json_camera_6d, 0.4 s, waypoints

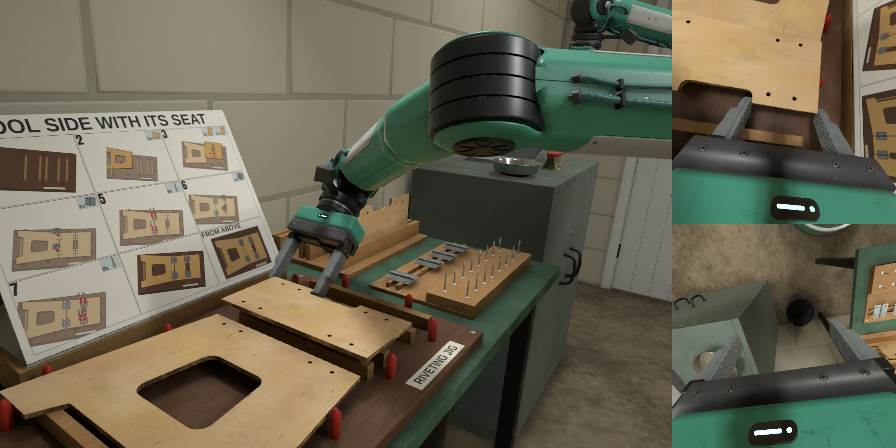R 579 -294 1170, -3 96 27, -59 20 -78, 110. L -58 88 742, -44 82 -37, -81 -19 56, 79. Base. Camera 338, 4 -96 -27
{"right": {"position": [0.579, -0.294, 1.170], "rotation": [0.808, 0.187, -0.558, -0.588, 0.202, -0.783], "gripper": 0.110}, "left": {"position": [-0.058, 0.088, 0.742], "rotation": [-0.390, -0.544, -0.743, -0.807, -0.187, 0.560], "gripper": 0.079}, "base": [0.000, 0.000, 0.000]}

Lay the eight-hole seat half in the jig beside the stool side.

{"right": {"position": [0.580, -0.294, 1.170], "rotation": [0.808, 0.187, -0.558, -0.588, 0.202, -0.783], "gripper": 0.110}, "left": {"position": [-0.063, 0.103, 0.745], "rotation": [-0.390, -0.546, -0.742, -0.805, -0.189, 0.562], "gripper": 0.069}, "base": [0.000, 0.000, 0.000]}
